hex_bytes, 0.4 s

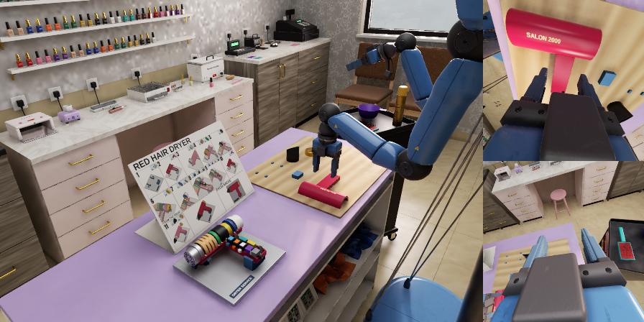R 466 345 1520, -63 47 62, 70 0 71, 68. L 285 647 1151, -1 100 -1, -77 0 64, 62. Base. Camera 730, -2 46 89, 100 4 0

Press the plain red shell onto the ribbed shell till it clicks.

8008008008008008004797FB8008457FC7F37FE586800800800
